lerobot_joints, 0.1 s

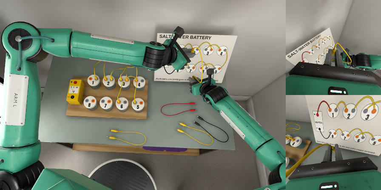R joints 91 41 -110 89 -101 20 14, 753 -140 186, 56 53 -63, 69 -72 0, 11. L joints 117 19 -111 94 -117 33 63, 714 -80 431, 67 -53 -52, -62 -79 0, 11. Torso joints 648. Base. Camera 236 -74 1062, 35 14 -93, 39 -92 1
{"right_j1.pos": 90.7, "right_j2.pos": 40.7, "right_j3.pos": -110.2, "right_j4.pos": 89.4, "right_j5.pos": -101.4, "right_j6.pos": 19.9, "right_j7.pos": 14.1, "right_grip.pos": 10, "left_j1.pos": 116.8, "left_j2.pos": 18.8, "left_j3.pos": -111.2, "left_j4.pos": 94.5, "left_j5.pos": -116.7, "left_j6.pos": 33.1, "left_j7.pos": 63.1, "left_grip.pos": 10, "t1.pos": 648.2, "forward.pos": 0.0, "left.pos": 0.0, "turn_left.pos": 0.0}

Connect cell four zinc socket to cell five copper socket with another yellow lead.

{"right_j1.pos": 92.0, "right_j2.pos": 37.0, "right_j3.pos": -110.8, "right_j4.pos": 90.5, "right_j5.pos": -100.4, "right_j6.pos": 20.6, "right_j7.pos": 14.1, "right_grip.pos": 0, "left_j1.pos": 115.9, "left_j2.pos": 23.6, "left_j3.pos": -111.3, "left_j4.pos": 103.6, "left_j5.pos": -128.5, "left_j6.pos": 42.5, "left_j7.pos": 77.2, "left_grip.pos": 0, "t1.pos": 647.4, "forward.pos": 0.2, "left.pos": 0.0, "turn_left.pos": 0.0}
